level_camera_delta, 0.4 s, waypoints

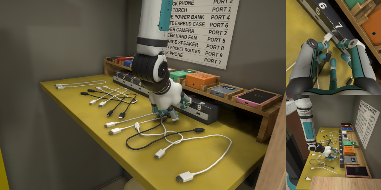R 119 264 633, 39 67 63, 69 24 -68, 47, tips 0 -31 147, 31 -10 146, 19 26 146, -19 25 146, -30 -10 146. Base. Camera 300, 2 34 94, 100 -5 0

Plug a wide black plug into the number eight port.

R503503491500506499486t500508498i491503498m494492497r506491497l509503497 B500500500
